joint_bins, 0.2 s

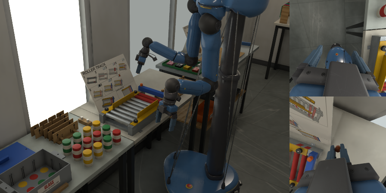R joints 16 -5 117 2 -96 -10, 441 -308 148, 28 -3 -96, -10 -100 1, 18. L joints 40 -15 127 1 -102 -1, 304 399 147, 14 10 -98, 62 -79 0, 94. Torso joints 777. Base. Camera 454 1847 1081, -3 -88 -47, -100 2 2

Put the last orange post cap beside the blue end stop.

106 110 148 133 125 113 0 128 128 128 128 128 128 255 128 128 128 128
